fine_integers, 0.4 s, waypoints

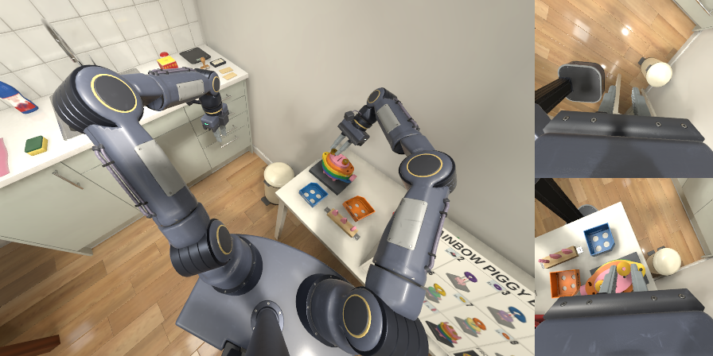R 602 -57 183, -34 34 -88, 71 70 0, 24. L 469 401 219, 0 0 -100, 100 0 0, 29. Base. Camera 39 27 749, 49 19 -85, 37 -93 0
60249,-5729,18255,-10284,-24613,-2606,2430,46917,40078,21916,-22207,-22206,45,2854,0,0,0

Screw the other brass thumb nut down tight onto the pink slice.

60295,-5647,18084,-10236,-24649,-2609,41,46920,40014,21936,-22058,-22265,36,2854,-11,18,9
